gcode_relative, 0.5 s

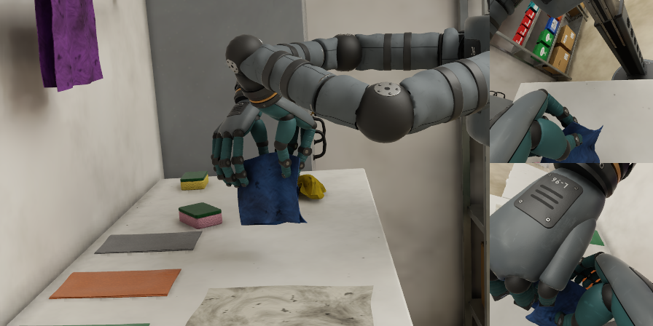R 513 76 156, -14 9 -99, 52 86 0, 54, tips 15 12 124, 21 81 125, 4 82 125, -13 82 122, -27 84 110. L 442 103 168, 14 -5 -99, 71 70 7, 1, tips 16 -35 124, 21 -50 126, 8 -50 125, -13 -47 122, -27 -48 109. Camera 380 1201 401, 13 -97 -19, -99 -11 -8

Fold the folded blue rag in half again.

T1 G91 G1 X0.0 Y0.0 Z0.0 A0.0 B0.0 C0.0 S39.2
T1 M100 (thumb) 0.1 4.9 0.0
T1 M100 (index) 0.0 -7.3 0.0
T1 M100 (middle) 0.1 -7.2 0.0
T1 M100 (ring) 0.0 -7.1 0.0
T1 M100 (little) 0.0 -6.1 0.2
T2 G91 G1 X0.0 Y0.0 Z0.0 A0.0 B0.0 C0.0 S0.0
